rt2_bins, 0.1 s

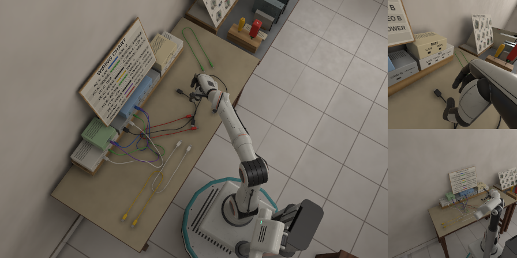R 576 -372 84, 41 20 -89, 43 -90 0, 16, tips 24 40 155, 24 93 157, 9 62 105, -14 57 94, -30 55 84. Base. Camera 204 416 1973, 13 -31 -94, -85 -52 6

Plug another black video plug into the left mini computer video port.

0 131 127 127 128 128 119 226 128 128 128 128 128 128 128 128 128 128 128 128 128 128 128 128 128 128
